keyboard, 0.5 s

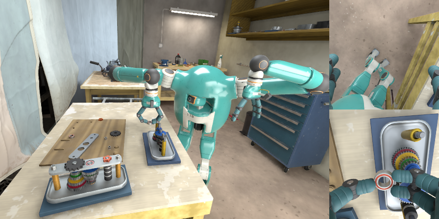R -47 379 784, -1 100 -1, 98 1 19, 19, tips 0 -20 129, 12 18 131, -12 16 130. L 394 285 727, 1 100 0, -90 0 -43, 126, tips 0 75 145, 12 -74 147, -12 -74 147. Base. Camera 503, 3 36 93, 100 -7 0

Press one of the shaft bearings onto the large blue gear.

R> d51 f3 s34 x15
